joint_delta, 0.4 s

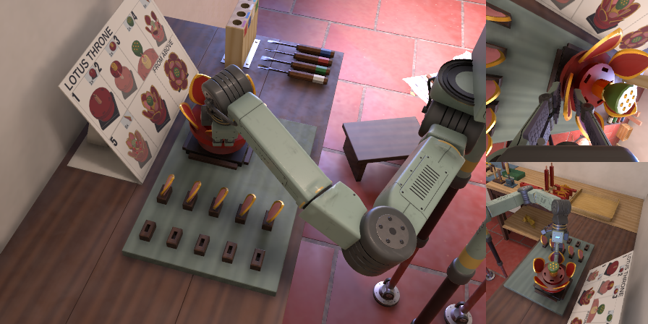R joints -75 90 72 108 70 87 127, 689 78 136, 13 -40 -91, 27 -86 42, 22. Torso joints 605. Base. Camera 486 835 971, 13 -63 -76, -97 -26 5

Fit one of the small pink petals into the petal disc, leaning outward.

R485525461479465534510500 B500500500
